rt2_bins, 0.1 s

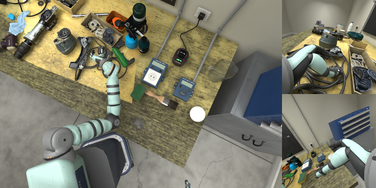R 471 -87 344, -3 93 -37, 100 5 3, 81, tips 13 -10 103, 18 89 104, 3 90 105. L 301 694 73, 23 77 -59, 96 -29 0, 49, tips 13 -9 104, 18 -70 105, 4 -70 105. Camera 417 192 1098, 5 16 -99, 95 -31 0

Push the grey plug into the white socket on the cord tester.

0 128 128 128 128 128 128 0 128 128 128 128 128 128 128 128 128 129 130 124 128 128 128 105 128 127 128 128 129 128 128 128 128
